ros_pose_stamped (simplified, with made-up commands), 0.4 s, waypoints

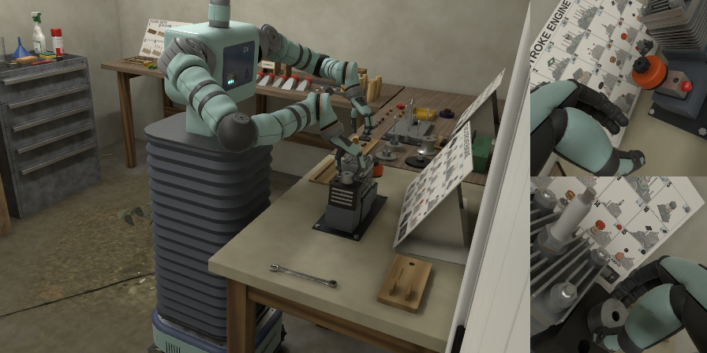R 485 -86 168, 0 -1 -100, 100 -1 0, 29, tips 13 18 104, 18 59 105, 4 60 105. L 423 218 191, 0 0 -100, -91 42 0, 29, tips 13 -18 104, 17 -60 105, 3 -61 105. Base. Camera 827 -1275 694, -41 82 -41, 89 46 3
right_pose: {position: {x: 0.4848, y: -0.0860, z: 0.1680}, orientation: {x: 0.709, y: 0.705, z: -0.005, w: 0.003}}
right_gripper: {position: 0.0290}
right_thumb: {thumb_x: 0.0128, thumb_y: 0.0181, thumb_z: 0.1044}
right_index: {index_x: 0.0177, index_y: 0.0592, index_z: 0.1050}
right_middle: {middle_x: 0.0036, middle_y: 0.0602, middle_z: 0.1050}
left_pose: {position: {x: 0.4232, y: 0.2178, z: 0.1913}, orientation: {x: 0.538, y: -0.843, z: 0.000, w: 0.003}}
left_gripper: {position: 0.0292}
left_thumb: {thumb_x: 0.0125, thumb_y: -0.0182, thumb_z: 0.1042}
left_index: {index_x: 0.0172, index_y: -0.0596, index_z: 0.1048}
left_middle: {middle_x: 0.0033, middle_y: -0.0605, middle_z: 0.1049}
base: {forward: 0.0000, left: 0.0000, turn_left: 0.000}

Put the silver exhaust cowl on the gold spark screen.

right_pose: {position: {x: 0.4845, y: -0.0853, z: 0.1632}, orientation: {x: 0.709, y: 0.706, z: -0.005, w: 0.003}}
right_gripper: {position: 0.0135}
right_thumb: {thumb_x: 0.0130, thumb_y: 0.0266, thumb_z: 0.1029}
right_index: {index_x: 0.0174, index_y: 0.0536, index_z: 0.1040}
right_middle: {middle_x: 0.0034, middle_y: 0.0562, middle_z: 0.1040}
left_pose: {position: {x: 0.4232, y: 0.2178, z: 0.1913}, orientation: {x: 0.538, y: -0.843, z: -0.001, w: 0.002}}
left_gripper: {position: 0.0293}
left_thumb: {thumb_x: 0.0126, thumb_y: -0.0180, thumb_z: 0.1042}
